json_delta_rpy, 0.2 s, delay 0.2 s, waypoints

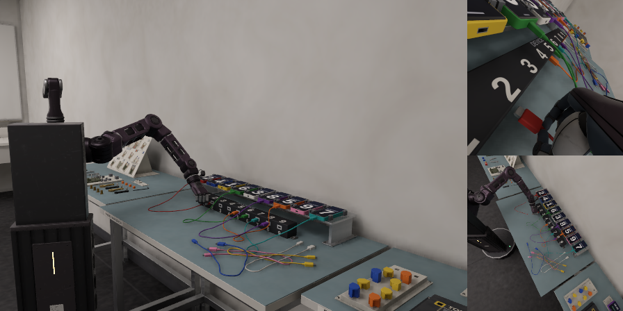R 129 -599 29, 2 -4 -100, -92 -39 0, 0, tips 15 32 90, 16 44 91, 6 37 53, -8 35 47, -18 34 43. Base. Camera -1610 -302 569, 96 -24 -17, -25 -97 1

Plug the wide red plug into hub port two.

{"arm": {"position": {"x": 0.9, "y": -3.0, "z": -0.7}, "rotation": {"roll": 0.3, "pitch": 0.0, "yaw": -0.3}, "thumb": {"thumb_x": 1.7, "thumb_y": 13.7, "thumb_z": -8.5}, "index": {"index_x": 3.0, "index_y": -12.6, "index_z": -8.2}, "middle": {"middle_x": 0.0, "middle_y": -0.5, "middle_z": 0.7}, "ring": {"ring_x": -0.1, "ring_y": -0.3, "ring_z": 0.5}, "little": {"little_x": 0.3, "little_y": 0.0, "little_z": 0.0}}, "base": {"forward": -0.2, "left": -0.2, "turn_left": 0.0}}
